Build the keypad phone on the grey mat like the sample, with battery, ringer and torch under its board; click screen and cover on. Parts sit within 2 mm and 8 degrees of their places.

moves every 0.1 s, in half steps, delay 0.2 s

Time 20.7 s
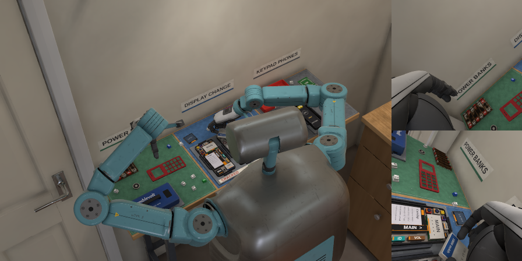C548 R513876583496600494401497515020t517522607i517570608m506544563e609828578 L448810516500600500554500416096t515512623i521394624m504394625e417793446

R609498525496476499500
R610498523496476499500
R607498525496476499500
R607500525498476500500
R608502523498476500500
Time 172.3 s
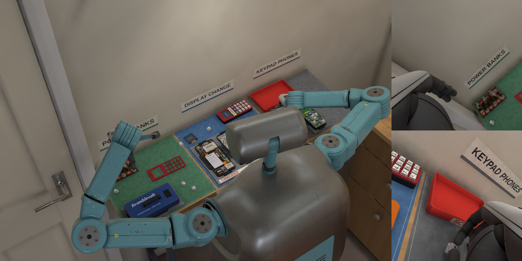C548 R574885616500600504491496600002t517534606i519557608m507544564e642818562 L431809505500600500554500416096t515512623i521394624m504394625e416800429

R520490493500460500500
R521492489498460501500
R522492487498460501500
R522492487500460500500
R522492487500460500500
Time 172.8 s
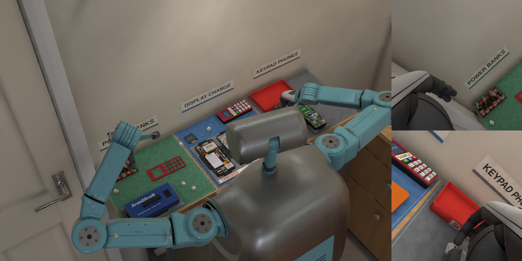C548 R578882616498600503456497590002t517534606i519557608m507544563e649817554 L431809505500600500554500416096t515512623i521394624m504394625e416800429

R522492487498460500500
R521492489498460500500
R520492486498460500500
R520492486498458500500
R522492487500458500500
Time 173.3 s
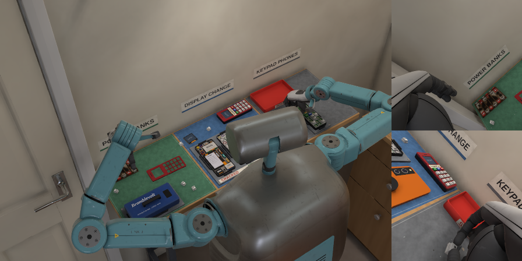C548 R584880613497600501427497568002t517534606i519557608m507544563e654816548 L431809505500600500554500416096t515512623i521394624m504394625e416800429

R521492489500458500500
R520494486498460500500
R520496486498460500500
R520496486500460500500
R521498489500460500500
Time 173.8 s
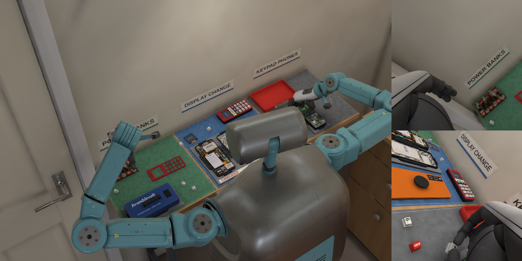C548 R589878610497600499407498537002t517534606i519557608m507544563e654816547 L431809505500600500554500416096t515512623i521394624m504394625e416800429

R522498487500458500500
R520498486498458500500
R520498486499460498500
R521500489500460498500
R521498489500460500500
